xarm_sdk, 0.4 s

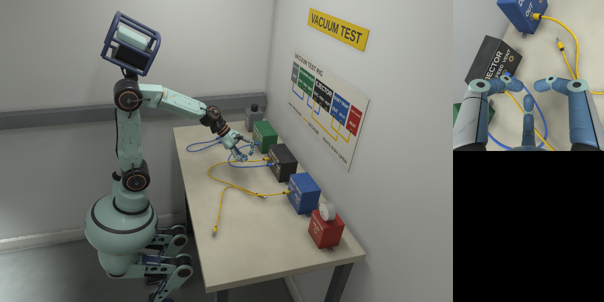R 473 -77 116, 61 -38 -69, -74 2 -67, 21, tips 0 -18 133, 16 9 133, -16 9 132. Base. Camera 75 -1175 911, 22 81 -55, 97 -25 2
arm.set_servo_cartesian([473.4, -77.4, 116.0, -136.0, -15.9, -106.4])
arm.set_gripper_position(124)
arm.move_thumb(0.0, -18.1, 132.5)
arm.move_index(15.9, 9.4, 132.6)
arm.move_middle(-15.9, 9.5, 132.4)
base.move(0.0, 0.0, 0.0)

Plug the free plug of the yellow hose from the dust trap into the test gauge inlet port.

arm.set_servo_cartesian([430.3, -125.0, 110.8, -136.1, 13.2, -146.3])
arm.move_thumb(0.0, -18.6, 132.3)
arm.move_index(16.8, 9.8, 132.5)
arm.move_middle(-15.6, 9.4, 132.2)
base.move(0.0, -0.2, 0.0)
